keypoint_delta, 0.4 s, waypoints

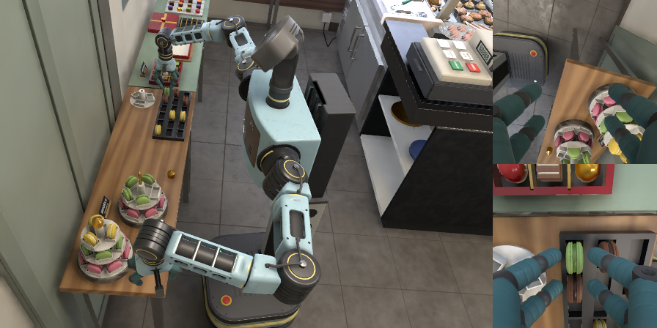R -224 1133 1510, 1 100 -1, 100 -1 -1, 24, tips 19 -21 131, 19 20 131, -19 20 131, -19 -21 131. L -120 961 511, -6 98 20, -96 0 -28, 63, tips 19 40 131, 19 -40 131, -19 -40 131, -19 40 131. Base. Camera 1203, 8 73 68, 99 -11 0

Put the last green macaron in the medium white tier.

R501537495497500504497501504t500500500i500499500m500499500r500500500 L500500500t500500500i500500500m500500500r500500500 B500500500
